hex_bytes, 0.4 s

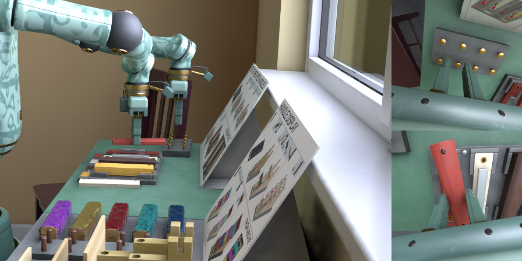R -148 393 1719, 0 100 0, 19 0 -98, 29. L -38 372 1907, 0 100 0, -2 0 -100, 21. Camera 460, 1 21 98, 100 -4 0

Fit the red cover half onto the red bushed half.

76A723876803810A52FFF800800800800800800CFF
